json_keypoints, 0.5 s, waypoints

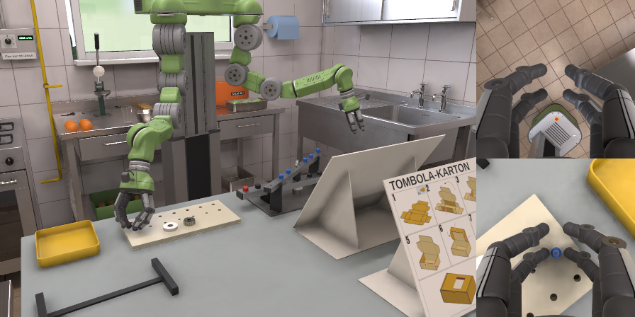R 469 -586 39, 32 -38 -87, -76 -65 0, 16, tips 18 -15 146, 18 17 146, -18 18 146, -18 -16 147. L 468 501 140, 24 24 -94, 71 -70 1, 21, tips 18 18 146, 18 -18 147, -18 -18 147, -18 18 147. Base. Camera 1433 -992 554, -73 61 -31, 64 77 -1
{"right": {"points": [429.8, -541.1, 143.4, 482.3, -574.7, 39.3, 455.2, -597.8, 39.2], "thumb": [18.2, -14.6, 146.5], "index": [18.4, 17.0, 146.2], "middle": [-18.4, 18.3, 146.1], "ring": [-18.4, -16.4, 146.5]}, "left": {"points": [438.7, 472.7, 253.0, 482.5, 487.1, 140.3, 453.7, 515.7, 140.1], "thumb": [18.4, 18.2, 146.4], "index": [18.4, -18.4, 146.8], "middle": [-18.4, -18.3, 146.6], "ring": [-18.4, 17.9, 147.0]}, "base": [0.0, 0.0, 0.000]}

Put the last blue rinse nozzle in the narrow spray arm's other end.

{"right": {"points": [429.9, -540.6, 141.4, 476.5, -579.4, 37.4, 461.3, -592.3, 37.3], "thumb": [18.2, -4.9, 146.5], "index": [18.4, 9.6, 146.2], "middle": [-18.4, 16.7, 146.3], "ring": [-18.4, -13.0, 145.9]}, "left": {"points": [438.7, 472.8, 252.9, 482.6, 487.1, 140.3, 453.6, 515.9, 140.0], "thumb": [18.4, 18.3, 146.3], "index": [18.4, -18.0, 146.7], "middle": [-18.4, -18.4, 146.6], "ring": [-18.4, 18.0, 147.0]}, "base": [0.1, 0.1, 0.000]}
